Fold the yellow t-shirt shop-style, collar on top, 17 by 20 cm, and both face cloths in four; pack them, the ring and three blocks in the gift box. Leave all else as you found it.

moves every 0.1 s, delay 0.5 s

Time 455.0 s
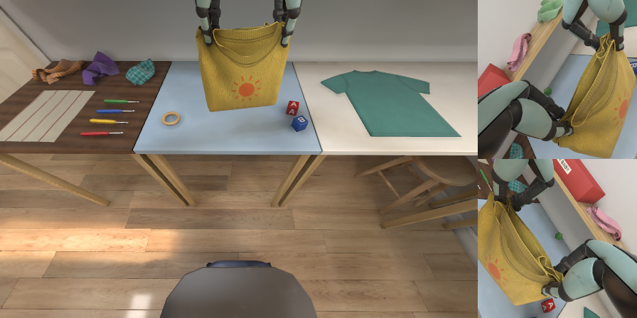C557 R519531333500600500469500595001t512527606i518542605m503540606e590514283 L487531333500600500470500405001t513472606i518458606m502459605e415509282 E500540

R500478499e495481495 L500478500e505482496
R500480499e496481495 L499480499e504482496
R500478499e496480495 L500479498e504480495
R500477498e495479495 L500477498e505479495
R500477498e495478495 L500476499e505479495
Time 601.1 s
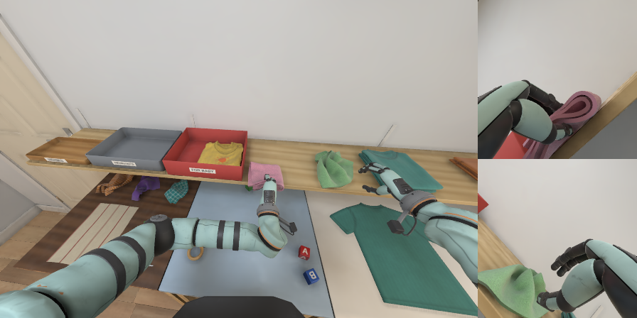C540 R598595333489571570489429570036t513515604i518564605m504564605e621598217 L526611344504551586497586449005t513472605i522455606m504454606e448602293 E500540

L496472502496500500500e500491506
L496472502496500500500e501491506
L496474502496501500500
L496477502496501500500
L496481502
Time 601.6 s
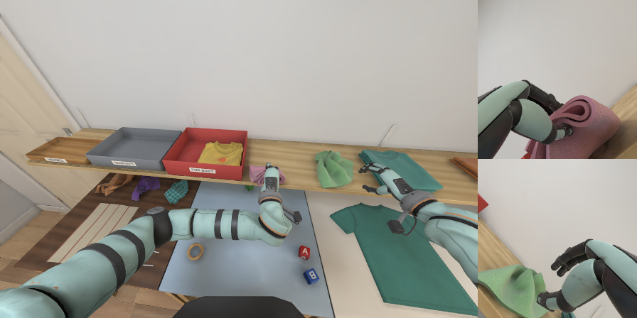C540 R598594333489571570489429570036t513515604i518564605m504564605e621598217 L526597345504557582496582443005t513472605i521455606m504454606e448597297 E500540

L497486501499500500500
L498493500499500500500
hold
hold
hold
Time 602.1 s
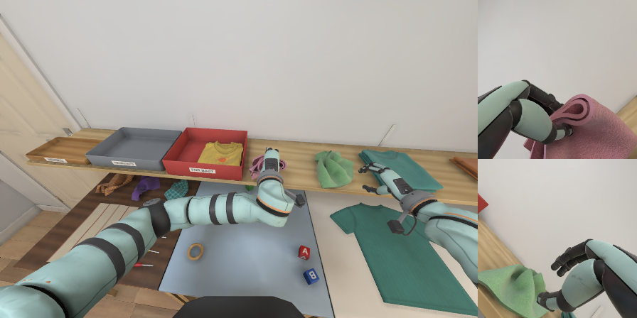C540 R598594333489571570489429570036t513515604i518564605m504564605e621598217 L525585347505563577495577437005t513473605i521455606m504454606e448594299 E500540

hold
hold
hold
hold
hold
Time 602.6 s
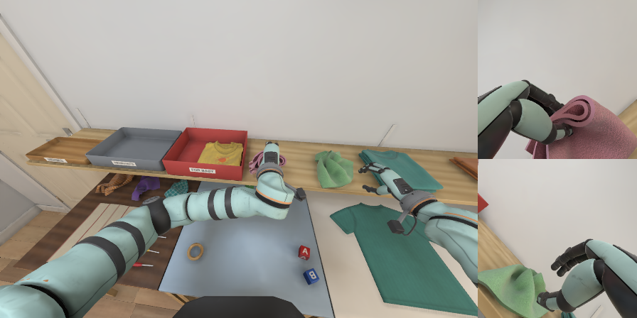C540 R598594332489571570489429570036t513515604i518564605m504564605e621598217 L524582347505564576495577436005t513473605i521455606m504454606e448593299 E500540

hold
hold
hold
hold
L496492501499500500500
